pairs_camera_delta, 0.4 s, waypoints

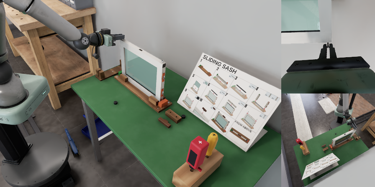R -101 -296 1106, 75 -26 61, -66 -43 62, 9. Base. Camera 742, 0 -77 -63

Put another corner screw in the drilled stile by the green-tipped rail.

position x=+0 y=+5 z=+4 grip=-3 | base forward=+0 left=+0 turn_left=+0.0
